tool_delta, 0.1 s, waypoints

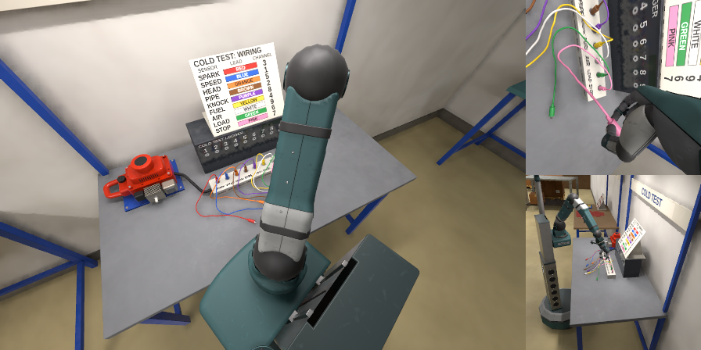R 199 641 654, 63 77 12, -63 42 65, 2, tips 18 35 106, 19 57 108, 7 45 62. Base. Head -46 54. Camera 849, 0 81 59, 100 0 0

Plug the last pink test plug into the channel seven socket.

R513565453492472439498t502516491i503484490m500499500 B500500500 E504499
